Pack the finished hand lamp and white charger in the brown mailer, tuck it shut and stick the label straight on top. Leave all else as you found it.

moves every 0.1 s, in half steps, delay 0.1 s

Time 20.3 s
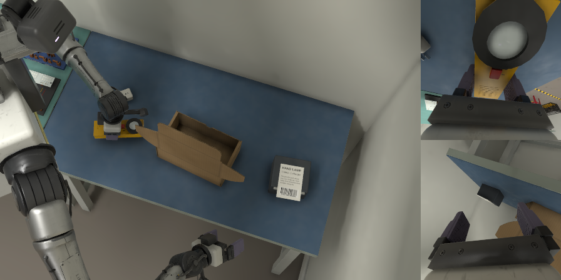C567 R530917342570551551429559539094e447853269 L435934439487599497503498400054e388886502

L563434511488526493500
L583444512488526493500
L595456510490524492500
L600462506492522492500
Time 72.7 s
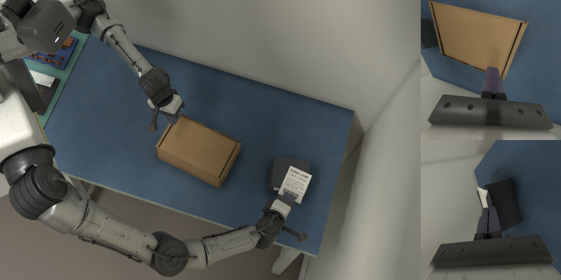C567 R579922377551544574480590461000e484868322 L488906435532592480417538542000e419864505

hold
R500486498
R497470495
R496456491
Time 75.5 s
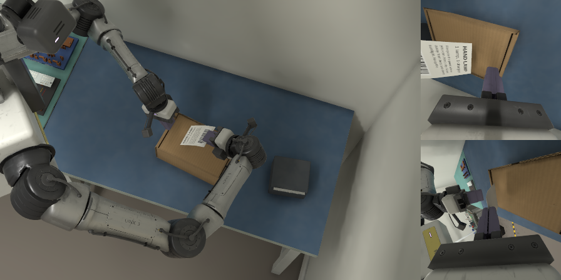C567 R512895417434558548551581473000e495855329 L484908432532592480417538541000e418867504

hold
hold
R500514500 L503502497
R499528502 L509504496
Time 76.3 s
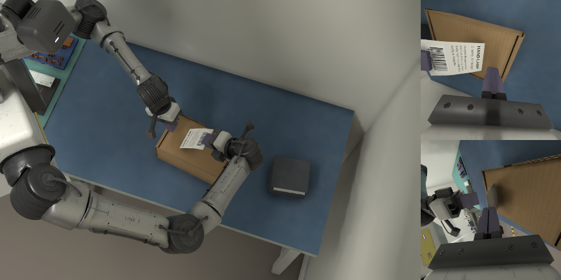C567 R512905417434558548552581474000e494858332 L487910430532593480417537541000e420867502

R513548493 L520508491
R509548496 L518508491500498500500
R507542496 L518510489
R505532497 L522514488
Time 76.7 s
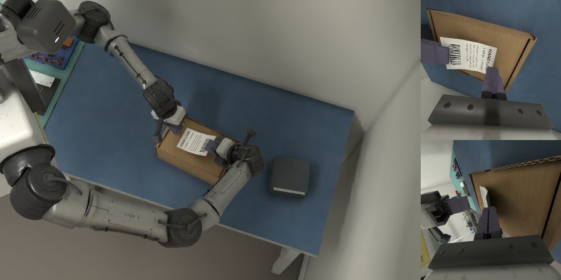C567 R515915416434558548552581474000e492861337 L491912428532593480416537540000e422867498

R503518497 L526524487
R502506500 L525532486
L518536489
R502502500500498498500 L509532496
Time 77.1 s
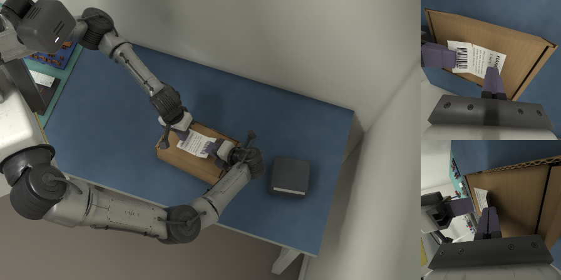C567 R515918416433557548551582474000e492863340 L497917425531593480416537540000e425868493

L504524499
R502502500500500498512 L502516500
hold
hold
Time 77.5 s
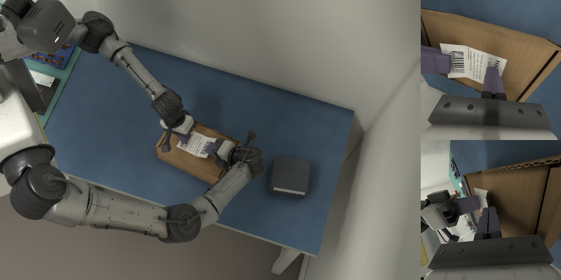C567 R515918416433557547551582473000e492863340 L497921425532593480416537540000e425870491

hold
hold
hold
hold
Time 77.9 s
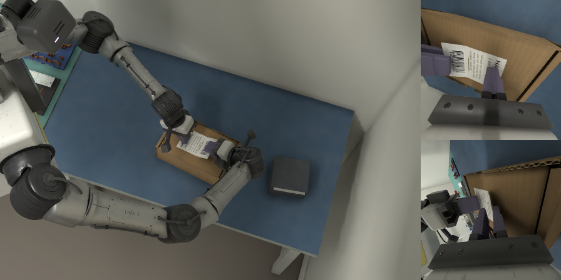C567 R515918416433558547552581474012e492863340 L497921425532593480416537540000e425870491

R509496494
R518494489
R531494484
R538494480
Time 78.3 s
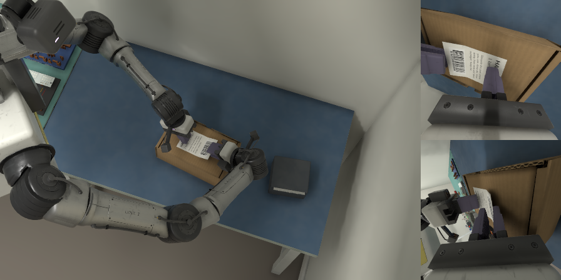C567 R518917414433558547552581474012e492862340 L497921425532593480416537540000e425870491

R544498479
R540504480 L501506498
R526512487 L509506496
R513516493 L517506492
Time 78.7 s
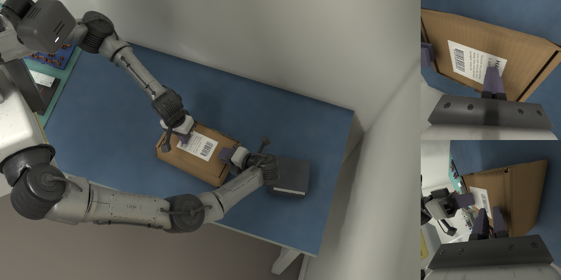C567 R527918410433558548552582474012e494859346 L497921425531593480416537540000e425870491

R503512497 L527508485
R498510499 L536506481
L539508476
L539508476
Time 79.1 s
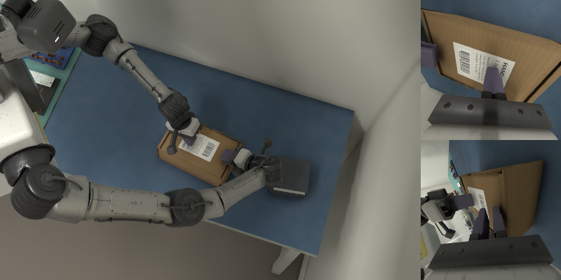C567 R528919410433558547552581474011e494859350 L502921423531593480416536541000e428869487

L538508478
L540508478
R500500498 L498502500500500500510
L498500500500500500505
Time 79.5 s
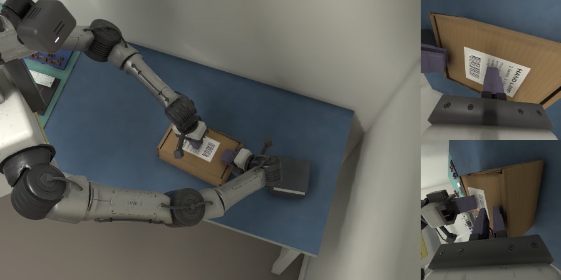C567 R528919410433558547552581474011e494859350 L507921420531593480416536541000e432868483

hold
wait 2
L500496500
L501494498500500498500
L511496493
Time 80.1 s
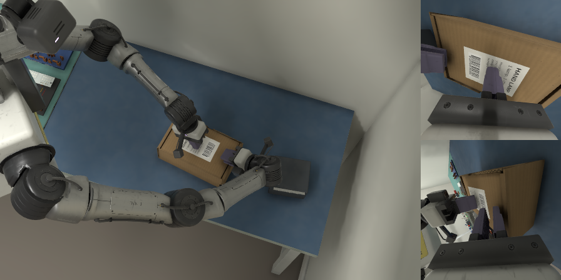C567 R528918410433557547552582474012e495859350 L507921420531593480416536541000e432867483

L517500492
L513506493
L503512497
hold
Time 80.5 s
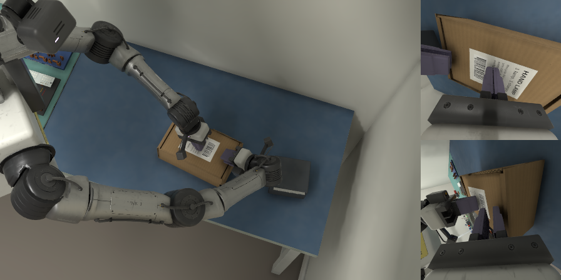C567 R528918410433557547552582474012e495859350 L509921419531593480417537541000e433867481

L500508500
L502500500
L507494496
L535492481
L558498469
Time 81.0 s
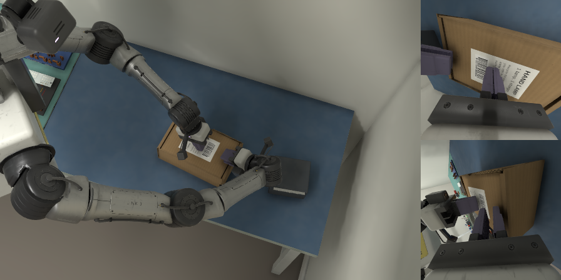C567 R528918410433557547552582474012e495859350 L510920418531593480416537541000e433867480

L545506474
L518514489
hold
hold
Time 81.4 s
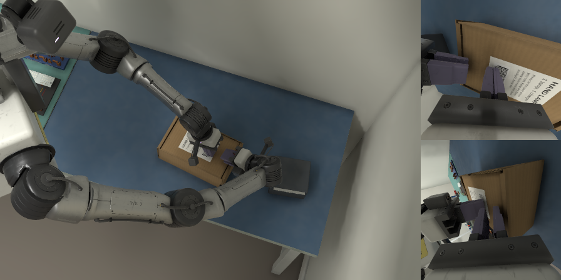C567 R528918410433557547552582474012e495859350 L518921414531593480416537541000e439864471

hold
R498488499 L500494500
R500470498500500500540 L498476500500500498540
R505450495500500500540 L487452505500500498540
R511440493500500500540 L471436515500500500540
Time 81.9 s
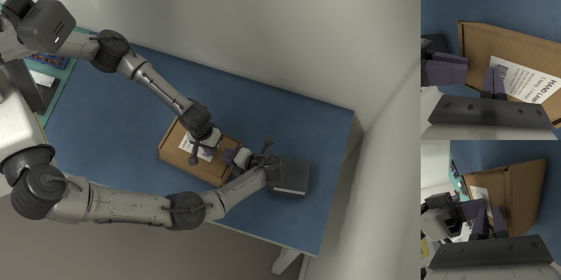C567 R528915409433558547552581474012e495858347 L518919414532593480417537541000e439864472

R518440487500500500540 L448434525500500500540
R522444482500500500540 L431436529500500500540
R524450480500500500540 L419442532500500500540
R526454479500500500540 L419446532500500502540
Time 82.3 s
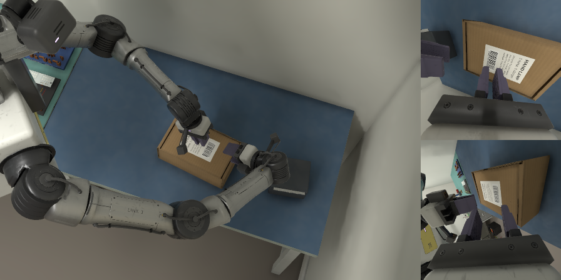C567 R532903407434558547552581473044e498853340 L508905418532593480417538541016e435862485

R526462481500500502540 L425452531500500502540
R521468485 L434460526500500500540
R514478488 L451472520500500500540
R508488492 L468484514500500502540
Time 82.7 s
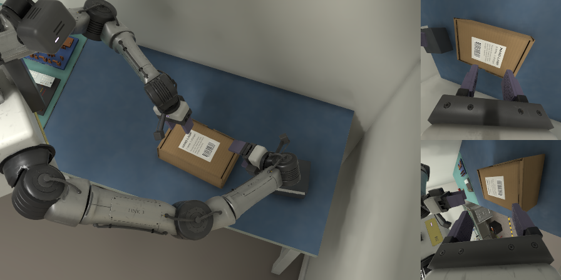C567 R537894403433557547551582474080e500848339 L492894425532593480417538541052e428861498

L485494506500500502533
R502498500 L496498501
hold
hold
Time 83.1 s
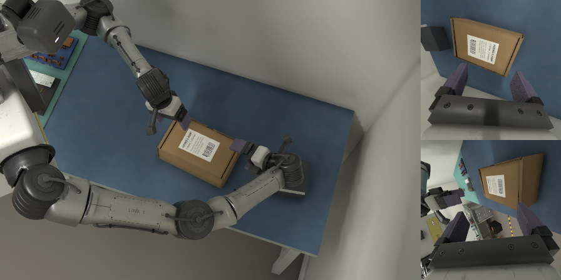C567 R538892402433557547551582474093e500847339 L488892427532593481417537541088e426861501

hold
hold
hold
hold
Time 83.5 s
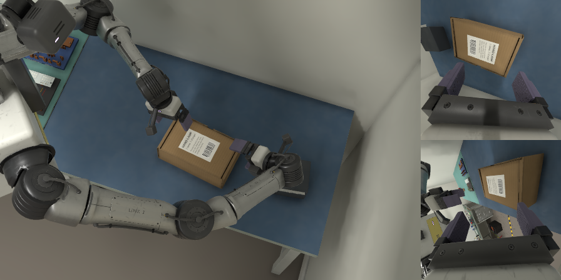C567 R538892402433557547551582474093e500847339 L488892427532593481416537541094e426861501

hold
hold
hold
hold
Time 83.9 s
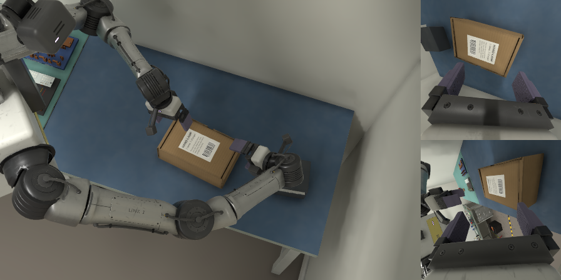C567 R538892402433557547551582474093e500847339 L488892427532593481416537541094e426861501

done
